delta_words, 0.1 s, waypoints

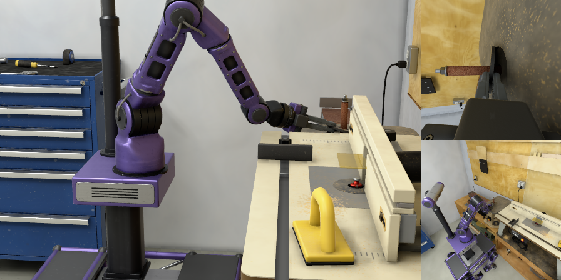R 341 484 1871, 91 28 31, -26 96 -11, 5. Camera 1470, 0 27 96, 100 0 0

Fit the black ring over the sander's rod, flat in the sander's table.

R up 1 tipaway 0 open 11
